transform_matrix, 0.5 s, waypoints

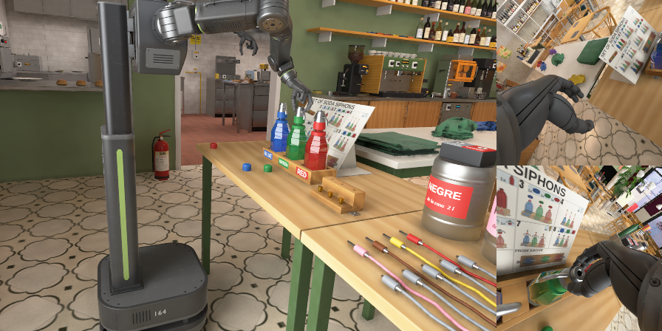R 544 -240 990, 0 -1 -100, 66 -75 1, 28, tips 11 17 104, 20 58 106, 5 58 105, -9 36 47, -18 35 43. L 543 300 1204, 0 -1 -100, -90 44 0, 44, tips 13 -11 104, 20 -68 106, 6 -67 105, -9 -34 56, -18 -33 50. Base. Camera -160 -1330 1123, 40 88 -28, 92 -40 5
right matrix: 0.749 0.662 0.002 0.544 0.662 -0.749 -0.012 -0.240 -0.006 0.010 -1.000 0.990; gripper: 0.028; thumb: 0.011 0.017 0.104; index: 0.020 0.058 0.106; middle: 0.005 0.058 0.105; ring: -0.009 0.036 0.047; little: -0.018 0.035 0.043
left matrix: -0.443 -0.897 0.000 0.543 -0.897 0.443 -0.007 0.300 0.006 -0.003 -1.000 1.204; gripper: 0.044; thumb: 0.013 -0.011 0.104; index: 0.020 -0.068 0.106; middle: 0.006 -0.067 0.105; ring: -0.009 -0.034 0.056; little: -0.018 -0.033 0.050
base: 0.000 0.000 0.000

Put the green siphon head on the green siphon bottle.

right matrix: 0.749 0.662 0.002 0.544 0.662 -0.749 -0.012 -0.240 -0.007 0.010 -1.000 1.022; gripper: 0.046; thumb: 0.012 0.008 0.104; index: 0.020 0.068 0.106; middle: 0.005 0.067 0.105; ring: -0.009 0.035 0.050; little: -0.018 0.033 0.048
left matrix: -0.440 -0.898 -0.005 0.543 -0.898 0.440 -0.014 0.300 0.015 -0.002 -1.000 1.204; thumb: 0.013 -0.010 0.104; middle: 0.005 -0.068 0.105; ring: -0.009 -0.034 0.055; little: -0.018 -0.033 0.049
